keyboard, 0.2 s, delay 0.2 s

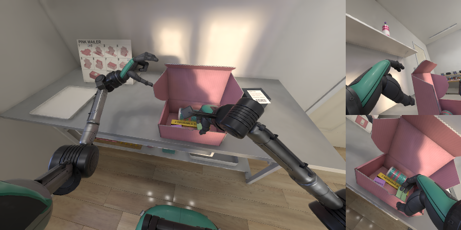R 98 357 270, -13 99 8, 9 -7 99, 33, tips 15 23 124, 24 71 125, 6 71 125, -10 40 63, -22 39 59. L -94 234 473, 95 30 -4, -29 88 -37, 89, tips 15 5 124, 24 -99 125, 6 -99 125, -10 -40 66, -22 -39 59. Base. Head 10 38. Camera 1264, -2 73 68, 100 3 0

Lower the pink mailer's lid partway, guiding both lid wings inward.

R> d33 r14 s5 i3 q12 l1 z52 thumb 0 -9 0 index 0 9 0 middle 0 9 0 ring 0 0 1
